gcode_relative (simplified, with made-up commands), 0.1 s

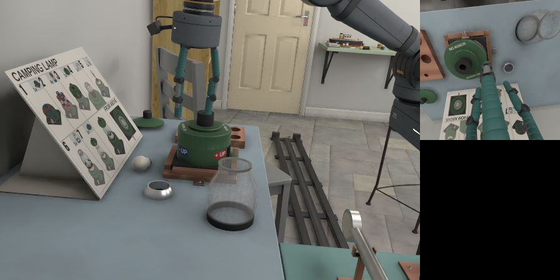R 671 130 170, 5 -2 -100, -59 81 -5, 72. Camera 590 985 406, 3 -94 -34, -100 -6 7

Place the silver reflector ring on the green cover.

G91 G1 X4.0 Y8.7 Z-9.9 A-0.3 B-0.3 C7.0 S71.7
